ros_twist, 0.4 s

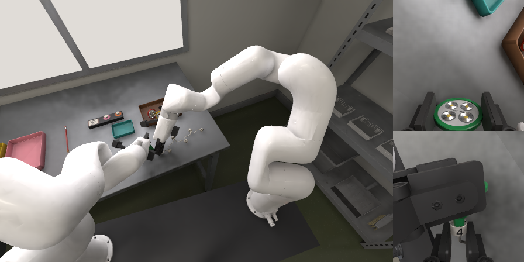R 373 35 41, -45 47 -76, 70 -35 -63, 15. L 387 95 48, 63 -6 -78, 65 -50 57, 48. Camera -32 -20 696, 56 -16 -81, -27 -96 0

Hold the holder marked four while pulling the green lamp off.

right_twist: {linear: {x: -0.006, y: -0.008, z: -0.001}, angular: {x: 0.00, y: 0.00, z: 0.00}}
right_gripper: {position: 0.000}
left_twist: {linear: {x: 0.021, y: 0.036, z: 0.005}, angular: {x: 0.00, y: 0.00, z: 0.00}}
left_gripper: {position: 0.038}
